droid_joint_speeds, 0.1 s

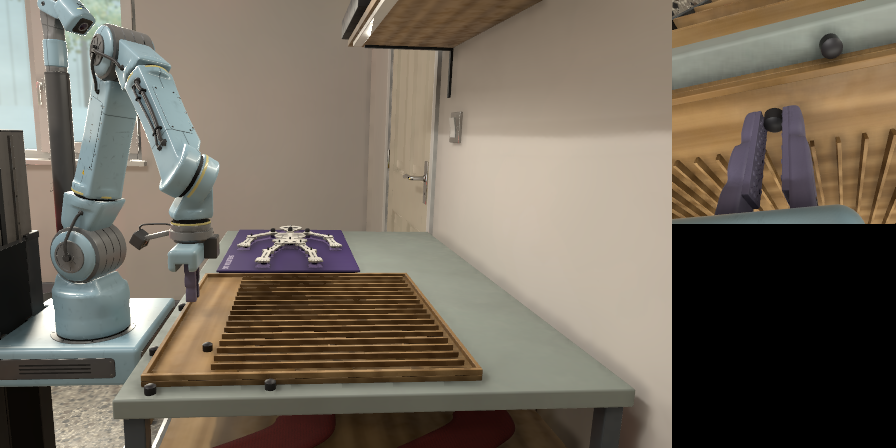R joints 17 12 -30 126 -4 51 -66, 324 -249 907, 0 0 -100, 0 100 0, 13. Torso joints 405. Base. Camera 495 -1087 1173, 8 98 -18, 100 -7 2

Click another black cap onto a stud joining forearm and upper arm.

[-0.59, -0.51, 0.17, 0.31, -0.42, 0.12, 0.97, 1.00, -0.001, 0.000, 0.000, 0.00]
